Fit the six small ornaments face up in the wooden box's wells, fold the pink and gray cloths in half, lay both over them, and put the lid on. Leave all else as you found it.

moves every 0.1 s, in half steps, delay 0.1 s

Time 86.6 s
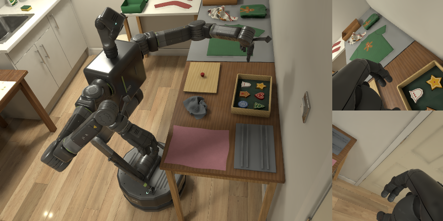C546 R454709405500600500594500467025t515526625i524567626m506567625r490540566l479539559e366705400 L580736574500600500472500404049t515486625i524421626m506422625r490460566l479460559e515702594

B466504563
B471503555
B478503542
B486502526
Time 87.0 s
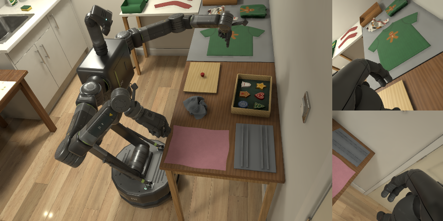C546 R464709423500600500599500485025t515526625i524567626m506567625r490540566l479539559e379705402 L557736612500600499490499401049t515486625i524421626m506422625r490460566l479460559e488702620

B494501510
hold
hold
hold
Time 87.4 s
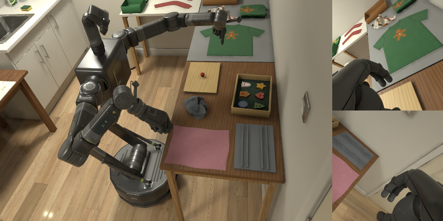C546 R466709426499600500599500488025t515526625i524567626m506567625r490540566l479539559e382705403 L553737617500600500492500400049t515486625i524421626m506422625r490460566l479460559e481702626

hold
hold
R498508521t500498500i500502500m500503501 L483504493500512500500t500496499i500504499m500503500
R506524542501498502500t500497500i500503500 L474514483498526501500t500495499i500506499m500505500e484502538
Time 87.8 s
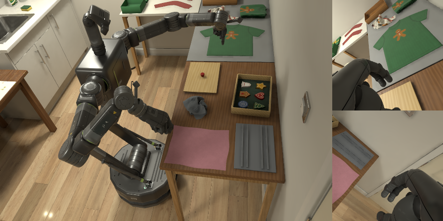C546 R466709426500600500599500488026t515526625i524567626m506567625r490540566l479539559e382705403 L553737617500600500492500400049t515485625i524421626m506422625r490460566l479460559e481702626

R514542567499496502500t500497499m500503500 L463522475499536502500t500495500e474504552
R517550585499496504500 L459522475497540505500t500496500i500504500m500505500e473504550
R518556595501496504500 L458522473497542505500t500497500i500503500e474508545
R518558597501494504500 L458524473497540503500t500501500i500499500m501500500
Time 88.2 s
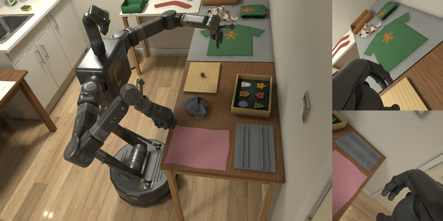C546 R469718439497600500599503490032t515524624i524570626m506570625r490540566l479539559e387706403 L545741612498600499467498405037t515480624i524428625m506428625r490460566l479460559e477703635

R518560597501494504500 L458524471497540503500t500496500i500501500m500502500r500500499
R518558597 L458522471497542503500t500499500m500501500r500500501
R518558595501496502500 L460520472499540502500t500498500i500501500r500500501
R518558595499494504500 L460522470499540502500t500493499i499504500m500504499r500500499l500500499
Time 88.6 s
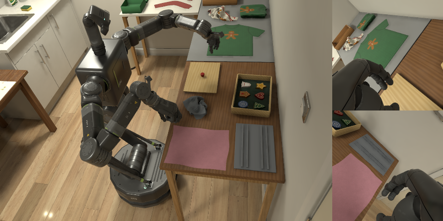C546 R473732461495600500600505493032t515523624i524570626m506570625r490540566l479539559e405713406 L536747605496600499439496421033t516477624i524429625m506430625r490460566l479460559e470706644

R518560595499494504500 L460522470499540502500t500499500i500499500m500501500r500500499l500501500
R520560594501496504500e580532539 L458522473497540505500t500494499i500502500m500502499r500500499l500500499
R518560595501496504500 L458522471497542505500t499503501i500499501m500498501r500500501l500500501
R518558595501494502500 L457522469497542503500
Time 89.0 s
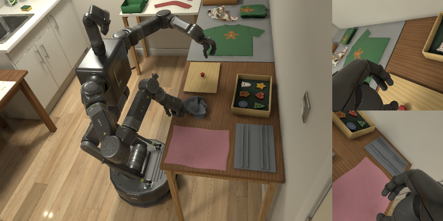C546 R477743478492600500600508497032t515523624i524570626m506570625r490540566l479539559e418718412 L529751600493600499422494438027t516473624i524430625m506432624r490460565l478461559e467708648

R518558595501494502500 L458522471499540502500i500499500
R517558593501496504500 L458522471499540502500m500499500
R518560595501496504500 L459522468499540502500
R518560595501496502500 L459522468497540503500
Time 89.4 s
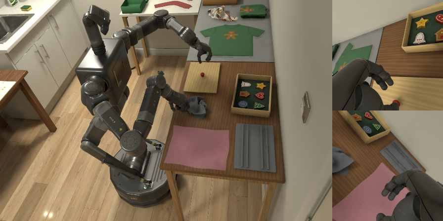C546 R481755497489599500599511500032t515523624i524570626m506570625r490540566l479539559e433726424 L521756594492600501407492463032t515477625i524430625m506430625r490460566l478461560e463710653

R517558591501494502500 L459520468497540503500
R514552583501496502500e543526568 L457522469497542503500
R512542567501496502500 L457522469499542502500
R508528548 L457522469499540502500
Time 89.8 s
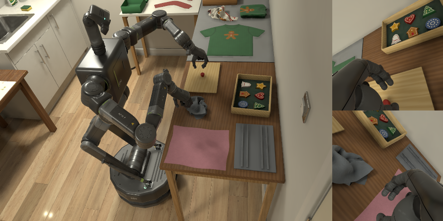C546 R485767515487599499599513503032t515523624i524570626m506570625r490540566l479539559e444734438 L513761588490599502401490491032t515477625i524430625m506430625r490460566l478461560e459711656

R503514524 L457522467499540504500
L457520467499540504500
R499498498500500500500 L459520468497540503500
R499498496 L459522468497540503500
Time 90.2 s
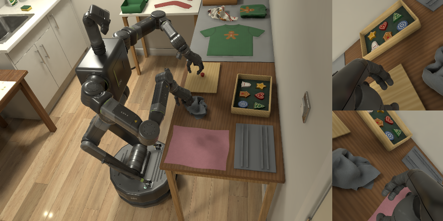C546 R486770520487599499599513504032t515523624i524570626m506570625r490540566l479539559e447736444 L505766582488599504403488519032t515477625i524430625m506430625r490460566l478461560e457713658

L462520472499536502500
L468516476499530502500
L481508487498518501500
L489502493
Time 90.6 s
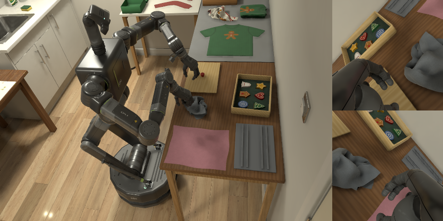C546 R486770520486599499599514504032t515523624i524570626m506570625r490540566l479539559e447736444 L498770577488599506410486541032t515477625i524430625m506430625r490460566l478461560e455714659

hold
hold
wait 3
R496498495 L499496496
L498496494
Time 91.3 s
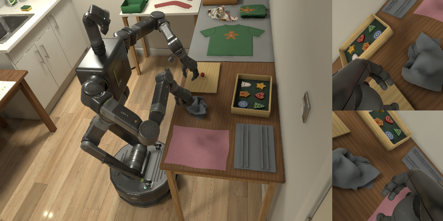C546 R486770520486599499599514504032t515523624i524570626m506570625r490540566l479539559e447736444 L498770577488599506410487543032t515477625i524430625m506430625r490460566l478461560e455714659

hold
hold
R499500498 L499498498
hold
R499500498503496497500t500495500i500505500m500505500 L497500497t500504500i500496500m500496500
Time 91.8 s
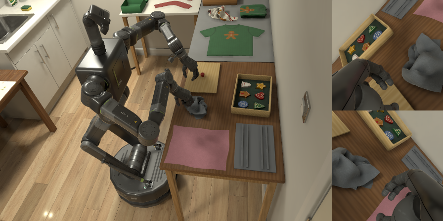C546 R486770519486599499599514504032t515523624i524570626m506570625r490540566l479539559e447736444 L498770577488599506410487542032t515477625i524430625m506430625r490460566l478461560e455714659

R506502498508486493500t500494500i500506500m500506500 L496506493499496498500t500507500i500493500m500493500
R510506499513476488500 L494512487499490498500
R515510500516470485500 L493514485501488498500
R515512502518468482500 L493516485501488496500
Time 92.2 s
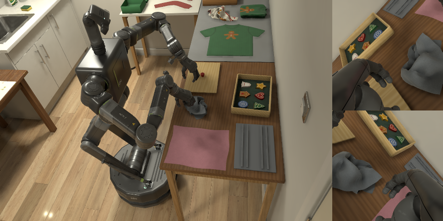C546 R488771520492600504598508516043t515518624i524576626m506576625r490540566l479539559e444737440 L497772575488599505409487539045t515483625i524423625m506423625r490460566l478461560e456715658

R517512501518468482500 L493518485499488496500
R517512501518468482500 L492518486499488496500
R515512502518468482500 L492516486499488496500
R516512499518468482500 L493516485499488496500e514508485
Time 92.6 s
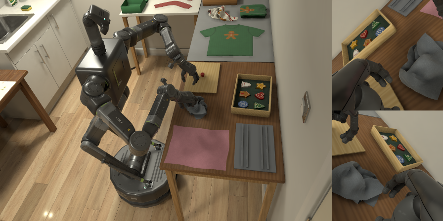C546 R492774521502599515592493538044t515518624i524576626m506576625r490540566l479539559e437739433 L496776572491600503405490531046t515483625i524423625m506423625r490460566l478461560e458718656

R516512499518468482500 L493516485501486496500
R517512501518468484500 L493516485501486496500
R517514501518468484500 L493518485499488498500
R517512501518468482500 L493518485499488498500
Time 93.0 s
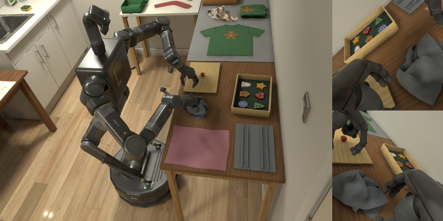C546 R496777521508596527580477556044t515517624i524576626m506576625r490540566l479539559e431741429 L495779570493600503403492522046t515483625i524423625m506423625r490460566l478461560e461721652

R517512501518466482500 L493518485499488496500
R517512501518468482500 L493516485499488496500
R519510501516470485500 L494516487499488496500
R519510501514472485500e498528515 L494516487501490498500
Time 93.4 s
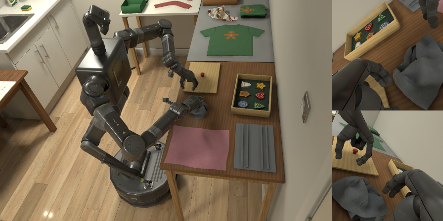C546 R500780522511591540562462568044t515517624i524576626m506576625r490540566l479539559e430738426 L495783567495600501401494514046t515483625i524423625m506423625r490460566l478461560e464725649

R520510503516470483500e489564533 L494516487501490498500
R516514504518468482500 L492516488499488496500
R518512503518466482500 L492516486499488496500
R518512503518466482500 L492516486499488496500
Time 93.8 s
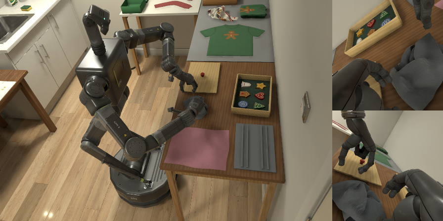C546 R504782523511584553543448574044t515517624i524576626m506576625r490540566l479539559e429747432 L494787564497600501400497506046t515483625i524423625m506423625r490460566l478461560e466728645

R518512503518468482500 L494518487499488496500
R515514502518468482500 L495518489499488496500
R515516502517468480500 L495518491501488498500
R512520505516470483500 L495518489501488498500
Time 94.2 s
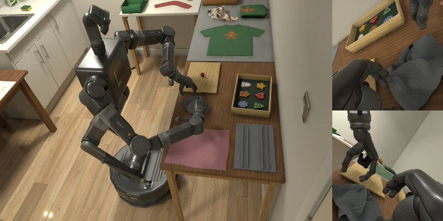C546 R508785524507576565518435574044t515517624i524576626m506576625r490540566l479539559e432756443 L493791562499600500400499498046t515483625i524423625m506423625r490460566l478461560e467733641

R511534509511478488500 L495528489
R512548511505488494500 L493540492499496498500e502520485
R507554515 L496546495
R503546518 L497542497
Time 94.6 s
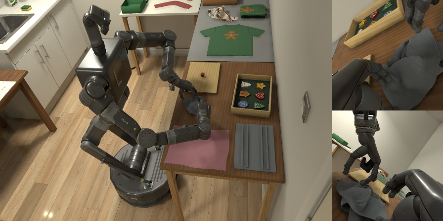C546 R510792526504571571504429571044t515517624i524576626m506576625r490540566l479539559e439758456 L492798560500600500400500493046t515483625i524423625m506423625r490460566l478461560e468737637

R501530523 L498534499
R499512525 L498528501
R499502517 L498516501
hold
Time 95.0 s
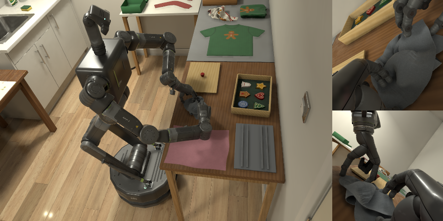C546 R511798531504571570504430571044t515517624i524576626m506576625r490540566l479539559e440759462 L492804560500600500400500493046t514484625i524423625m506423625r490460566l478461560e467741636

Lt501500500
hold
Ri500499500 Lt501498500
Rt500505500i500494500m500495500 Lt501494500i500505500m500505500
hold
Ri500494499m500495500 Li500505500m500505500
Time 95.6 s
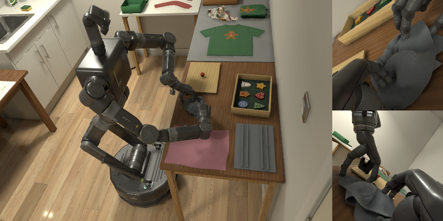C546 R511798531504571570504430571042t515518624i524574626m506575625r490540566l479539559e441759463 L492804560500600500400500493045t514484625i524423625m506424625r490460566l478461560e467741636

Rt500503500i500494500m500495500 Lt501494500i500505500m500505500
Rt500503500i500495500m500495500 Li500505500m500505500
Rt500503500i500496500m500495500 Li500505500m500505500
Rt500503500i500494500m500495500 Lt501494500i500505500m500505500
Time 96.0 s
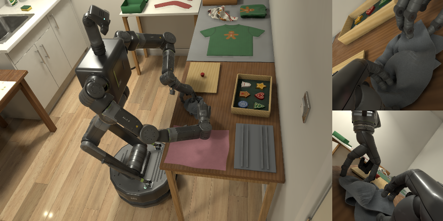C546 R511798531504571570504430571029t515523624i524566626m506568625r490540566l479539559e441759463 L492804560500600500400500493036t514481625i524430625m506431625r490460566l478461560e467741636

Rt500504500m500495500 Lt501494500i500505500m500505500
Ri500495500m500495500 Lt501493499i500505500m500505500
Rt500504500i500494500m500495500 Lt501492499i500505500m500505500
Rt500504500i500494500m500495500 Li500505500m500505500
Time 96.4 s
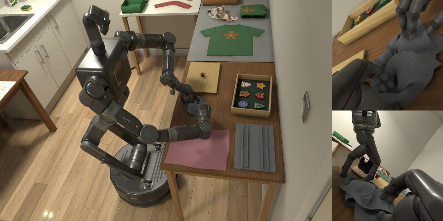C546 R511798531504571570504430571019t515527624i524560626m506562625r490540566l479539559e441759463 L492804560500600500400500493027t514479625i524436625m506437625r490460566l478461560e467741636

Rt500504500i500494500m500495500 Lt500494500i500505500m500505500
Rt500504500i500494500m500495500 Lt500495500i500505500m500505500
Rt500504500i500494499m500495500 Lt500495500i500505500m500505500
Rt500504500i500493499m500495500 Lt500494500i500505500m500505500
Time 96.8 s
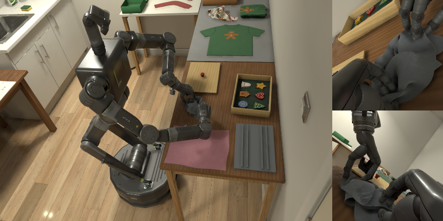C546 R511798531504571570504430571007t515532624i524553626m506555625r490540566l479539559e441759463 L492804560500600500400500493015t515472625i524442626m506444625r490460566l478461560e467741636

Rt500504500m500495500 Lt500493500i500506500m500505500
Rt500504500m500495499 Lt500493500i500506500m500505500
Rt500505500m500495500 Lt500491499i500506499m500505500
Rt500505500i499499500 Lt500490499i500506499m500505500
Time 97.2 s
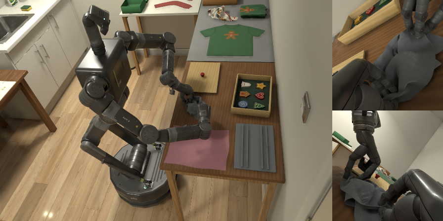C546 R511798531504571570504430571000t515536624i525548625m506550625r490540566l479539559e441759463 L492804560500600499400500493007t515470625i524448626m506449626r490460566l478461560e467741636

Rt500507500 Lt500489499
Rt500508500 Lt500490499
Rt500507499m500497498 Lt501489497i499503499m499504498
Rt501513495i498494498m499493496r500500499l500500499 Lt502480494i498505498m499508496r500500497l501500498
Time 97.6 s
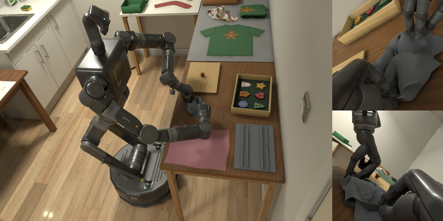C546 R511798531504571570504430571000t515537626i524549625m506550627r490540566l479539559e441759463 L492804560500600499400500493000t515468626i524453625m507452626r490460566l478461560e467741636

Rt502521491i496490496m499488493r500500497l500500497 Lt503472489i496509496m498511493
Rt502526489i496488495m498486492 Lt503471489i496509496m498512493r500500497l501500497
Ri496489495r500500497l501500497 Lr500500497
Rr500500497l501501498 Lr500500497l501500498
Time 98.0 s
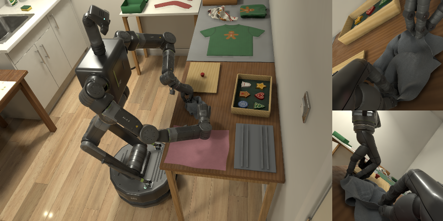C546 R511798531504571570504430571000t516538625i525546624m508550627r490540563l479539557e441759463 L492804560500600500400500493000t515466626i523454624m508452626r490460563l479461557e467741636

Ri495491496l501501498 Li497509496r500500497l501500498
R500484500r500500497l500500498 L499492502r500500497l500500498
R500460500l500500498e497490476 L499470502l500500498
R499444498r500501497l500500498e497486468 L500450500r500499497l500500498
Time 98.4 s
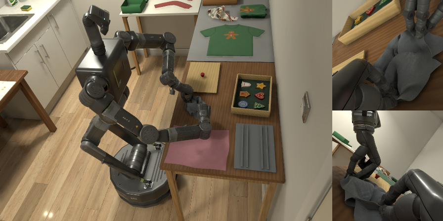C546 R511797531504571570504430571000t515538625i523547624m508549627r490540560l479540554e440759462 L492804560500600500400500493000t515466626i523454624m508452626r490460560l479461555e467741636

R496442499l500501498e498486471 L498442499l500499498
R496458499 L498456499
Rr500501499l500501499 L498478499r500499499l500499499
R498494501l500501499 Ll500499499
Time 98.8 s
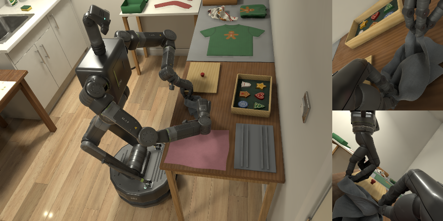C546 R511787531504571570504430571000t515538625i523546624m508549627r490541557l478541552e440757457 L492794560500600500400500493000t515466626i523454624m508452626r490459557l479460552e468737637

Rr500501499 Lr499499499
Rr499501499 Lr499499499l500499499
R498498499r499501499
Rr500502499 Lr500498499
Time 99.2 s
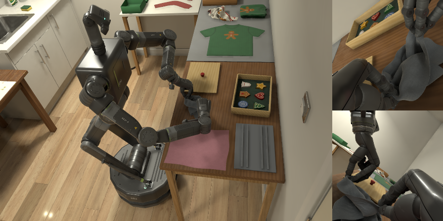C546 R511787531504571570504430571000t515538625i523546624m508549627r490542556l478542551e440757457 L492794560500600500400500493000t515466626i523454624m508452626r490458556l478458551e468736637

R498484499 L498482499
R498460499r500501500 L498458499r500499500
R496436499500502500500 L500436500e513468502
R491424497500506500500 L501424502501502502500
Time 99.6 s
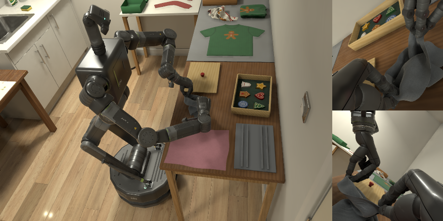C546 R511780531504571570505430571000t515538625i523546624m508549627r490543556l478542551e440756454 L492787560500600500400500493000t515466626i523454624m508452626r490457556l478458551e469733637

R484428496496514501500 L504424501501506502500
R480440496492528502500e467484433 L506432500501510504500
R475448495493536504500e463478425 L509440502501512504500
R474448495493540504500 L509438502500514506500
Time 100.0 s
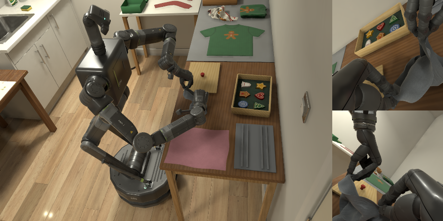C546 R508769530512574566515433572000t515538625i523547624m508549627r490543556l478542551e436754445 L493775560499600500400499498000t515466626i523454624m508452626r490457556l478458551e471728638

R474448495493540504500 L506440505500514506500
R474448497491540505500 L502438508502514506500
R476454497493534504500e506394438 L498446509501512504500
R479462498497526503500e508410458 L498458507501510504500
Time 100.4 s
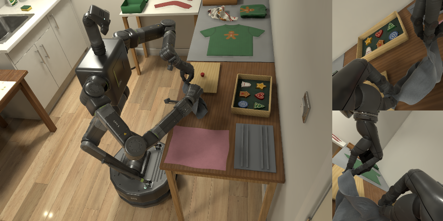C546 R504760529527578556537438569000t515538625i523547624m508549627r490543556l478542551e431743430 L495763561495600501400495507000t515466626i523454624m508452626r490457556l478458551e471721641

R481470499499520502500e499452477 L497468505499508502500
R482472501497518503500 L497470505499506502500
R481470499495522504500 L495466506501508502500
R479464498493530504500 L494456508501512504500
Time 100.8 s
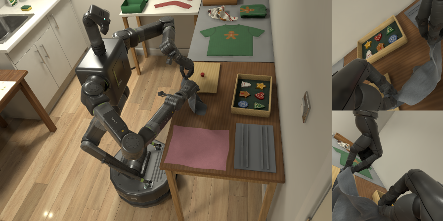C546 R500753529533581549549441564000t515538625i523547624m508549627r490543556l478542551e430734425 L494756563493600501401492513000t515466626i523454624m508452626r490457556l478458551e470716644

R476456497493538504500 L493450511502514506500
R476454497491542505500 L491448511500514506500
R474454497492540507500 L489452512500514506500
R474458497489534512500 L486458510502514506500e493472511
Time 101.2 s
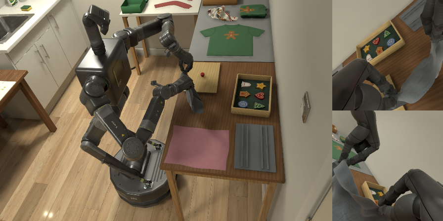C546 R496745528541584534566446552000t516538625i523547625m508549627r490543556l478542551e430743430 L493746565489599503403488523000t515466626i523454624m508452626r490457556l478458551e468711647

R475462499487528519500 L484460511502514508500
R477464499485520525500 L480464510505516509500
R475466499483512532500 L480466510505516511500
R474470497482510537500 L481470508506518513500
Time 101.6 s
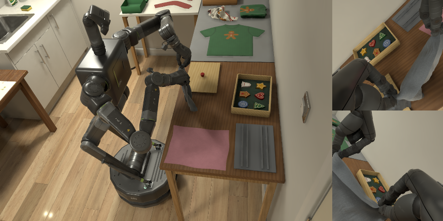C546 R491739527534592522580460545000t516538625i523547625m508549627r490543556l478542551e438739435 L489740567484599506407483532000t515466626i523454624m508452626r490457556l478458551e467707649

R475472499482510537500e553430532 L483474507506518513500
R475472499482510537500e547428532 L487476506505518511500
R473474500482510537500e542434535 L489478503505516511500
R473478500482510537500 L489480503507516510500
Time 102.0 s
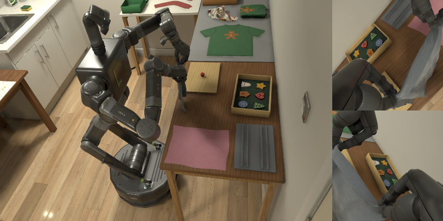C546 R485733527507600507590491542000t516538625i523547625m508549627r490543556l478542551e451723443 L486734569477596513414473543000t514466626i523454624m508452626r490457556l478458551e467704648

R473480500484510536500e532444536 L489484503507516510500
R475478499484510536500e525430528 L490484503505518511500
R474478497484510536500e517418516 L491482505505518511500
R472480498483510534500e511410517 L491482505505516511500
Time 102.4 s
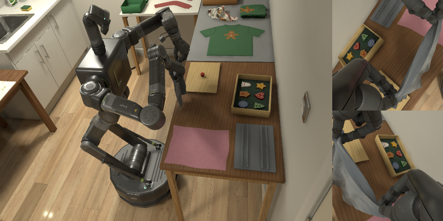C546 R480730527485599497592515536000t516538625i523547625m508549627r490543556l478542551e455714448 L485732570472594519421466551000t515466626i523454624m508452626r490457556l478458551e468703647

R474484497483510534500e507420515 L491484505505516511500
R476484497484508530500e505434515 L491484505505514509500
R482488495488506524500e502452512 L493488504504512507500e503498497
Re499478504 L495494504
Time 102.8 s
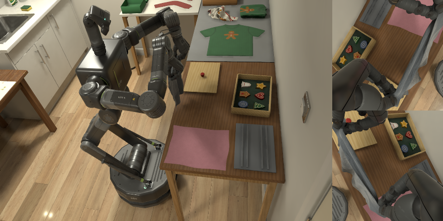C546 R474727527463592489588539527000t515538625i524547625m508549627r490543556l478542551e457698451 L483729571468591525429459557000t515465626i524453625m508451626r490457556l478458551e469702645

hold
hold
hold
hold
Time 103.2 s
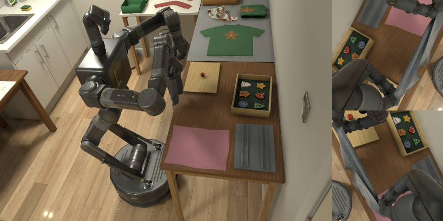C546 R474726527460591488587542526000t515538625i524547625m508549627r490543556l478542551e457695452 L483728571467591526430458558000t515465626i524452625m508451626r490457556l478458551e470702645

hold
R499526490e493494485 L499522496
R502552487e489502478 L500544487e499508502
R516572483 L513566481e505526494
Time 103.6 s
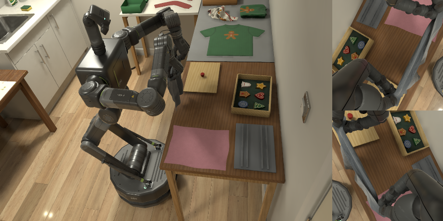C546 R474729527460591488587542526000t515538625i524547625m508549627r490543556l478542551e457695451 L483731571467591526430458558000t515465626i524453625m508451626r490457556l478458551e470702645

R532578482 L532572480e508538491
R551578481 L551572481
R566566482 L566562484
R578556481502500491500 L577554485496500493500
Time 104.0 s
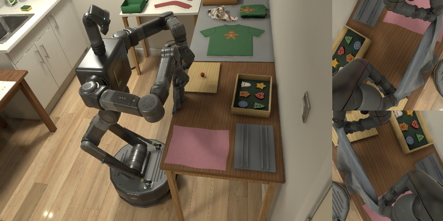C546 R483744523459590488587543526000t515538625i523547625m508550627r490543556l478542551e456703449 L492746566467591526431457558000t515465626i524453625m508451626r490457556l478458551e472710642

R587550478504500484500 L585548485492500486500
R593542474506500479500 L591540483488498481500
R598540473507500475500 L597538482486498481500
R597544475507500475500 L597540482485500479500
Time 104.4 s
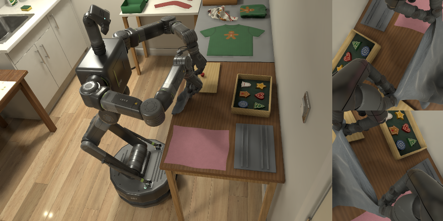C546 R502753520470595491591532527000t515538625i523547625m508550627r490543556l478542551e456708448 L511754562475595519427469561000t515465626i524453625m508451626r490457556l478458551e474715638

R595552476506498477500 L595548484486500481500
R587560478504498484500 L585556485492500486500
R580568480 L580564487e516524464
R571576481 L569572486e517524459
